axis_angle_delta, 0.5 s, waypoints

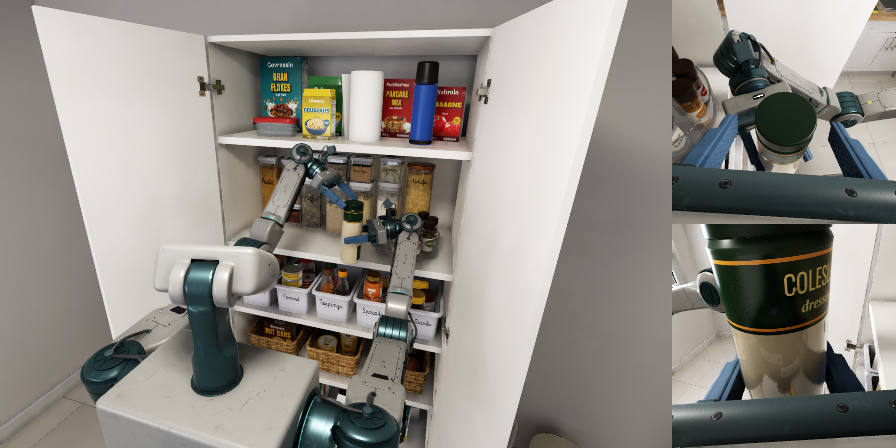R 697 -44 1476, -34 92 -16, 94 35 1, 62. L 708 -42 1591, -13 -80 -59, -99 15 1, 88. Camera -310 -303 1903, 90 26 -35, 29 -96 2

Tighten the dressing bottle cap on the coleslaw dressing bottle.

right position: 6.2 4.1 -1.5; rotation: -0.02 0.01 -1.00 31.5; gripper: 5.3
left position: -0.5 10.0 -2.3; rotation: -0.14 -0.03 0.99 25.1
